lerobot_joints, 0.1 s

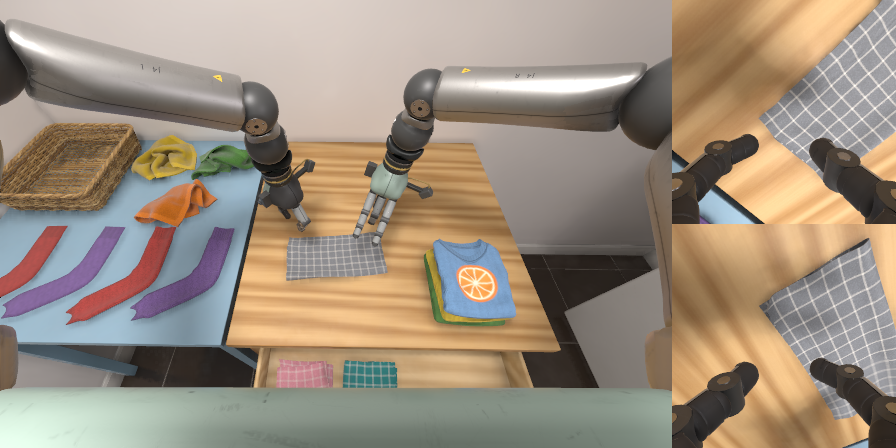R joints 100 26 -113 90 -63 18 -5, 553 -98 899, -8 19 -98, -93 33 14, 36, tips 0 -28 145, 23 102 129, 0 26 147, -23 101 131. L joints 110 22 -126 101 -55 14 -148, 530 106 898, 0 -8 -100, -71 -71 6, 36, tips 0 28 145, 23 -102 130, 0 -26 147, -23 -102 130. Torso joints 729. Base. Head 0 54. Camera 129 0 1445, 58 0 -82, 0 -100 0
{"right_j1.pos": 99.9, "right_j2.pos": 26.4, "right_j3.pos": -112.8, "right_j4.pos": 89.9, "right_j5.pos": -63.4, "right_j6.pos": 17.8, "right_j7.pos": -5.1, "right_grip.pos": 29, "right_thumb_x.pos": 0.0, "right_thumb_y.pos": -27.6, "right_thumb_z.pos": 145.1, "right_index_x.pos": 23.0, "right_index_y.pos": 102.2, "right_index_z.pos": 129.4, "right_middle_x.pos": 0.0, "right_middle_y.pos": 26.3, "right_middle_z.pos": 146.9, "right_ring_x.pos": -23.0, "right_ring_y.pos": 100.6, "right_ring_z.pos": 131.0, "left_j1.pos": 110.0, "left_j2.pos": 22.4, "left_j3.pos": -125.9, "left_j4.pos": 100.7, "left_j5.pos": -54.8, "left_j6.pos": 14.2, "left_j7.pos": -147.8, "left_grip.pos": 28, "left_thumb_x.pos": 0.0, "left_thumb_y.pos": 27.6, "left_thumb_z.pos": 145.2, "left_index_x.pos": 23.0, "left_index_y.pos": -101.9, "left_index_z.pos": 129.9, "left_middle_x.pos": 0.0, "left_middle_y.pos": -25.9, "left_middle_z.pos": 146.6, "left_ring_x.pos": -23.0, "left_ring_y.pos": -102.3, "left_ring_z.pos": 129.5, "t1.pos": 728.6, "forward.pos": 0.0, "left.pos": 0.0, "turn_left.pos": 0.0, "pan.pos": 0.1, "tilt.pos": 54.4}

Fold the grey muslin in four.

{"right_j1.pos": 99.2, "right_j2.pos": 28.9, "right_j3.pos": -110.8, "right_j4.pos": 96.1, "right_j5.pos": -63.7, "right_j6.pos": 13.0, "right_j7.pos": 4.6, "right_grip.pos": 37, "right_thumb_x.pos": 0.0, "right_thumb_y.pos": -34.6, "right_thumb_z.pos": 145.1, "right_index_x.pos": 23.0, "right_index_y.pos": 102.5, "right_index_z.pos": 129.2, "right_middle_x.pos": 0.0, "right_middle_y.pos": 32.3, "right_middle_z.pos": 146.9, "right_ring_x.pos": -23.0, "right_ring_y.pos": 103.0, "right_ring_z.pos": 128.5, "left_j1.pos": 109.1, "left_j2.pos": 20.4, "left_j3.pos": -124.9, "left_j4.pos": 98.4, "left_j5.pos": -56.5, "left_j6.pos": 15.8, "left_j7.pos": -143.3, "left_grip.pos": 37, "left_thumb_x.pos": 0.0, "left_thumb_y.pos": 34.6, "left_thumb_z.pos": 145.2, "left_index_x.pos": 23.0, "left_index_y.pos": -102.0, "left_index_z.pos": 129.7, "left_middle_x.pos": 0.0, "left_middle_y.pos": -32.9, "left_middle_z.pos": 146.6, "left_ring_x.pos": -23.0, "left_ring_y.pos": -101.6, "left_ring_z.pos": 129.2, "t1.pos": 728.6, "forward.pos": -0.1, "left.pos": -0.1, "turn_left.pos": 0.0, "pan.pos": 0.1, "tilt.pos": 54.4}
